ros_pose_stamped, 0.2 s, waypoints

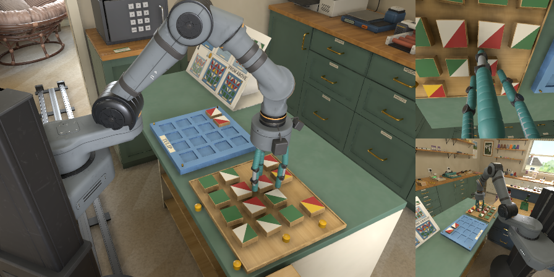R 285 -468 33, 0 0 -100, -4 100 0, 61. Base. Camera -411 -568 671, 76 29 -58, 36 -93 0
pose: {position: {x: 0.2852, y: -0.4679, z: 0.0328}, orientation: {x: -0.020, y: 1.000, z: 0.001, w: 0.001}}
gripper: {position: 0.0609}
base: {forward: 0.0000, left: 0.0000, turn_left: 0.000}

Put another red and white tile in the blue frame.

pose: {position: {x: 0.2852, y: -0.4679, z: 0.0298}, orientation: {x: -0.020, y: 1.000, z: 0.001, w: 0.001}}
gripper: {position: 0.0449}
base: {forward: 0.0001, left: 0.0001, turn_left: 0.000}
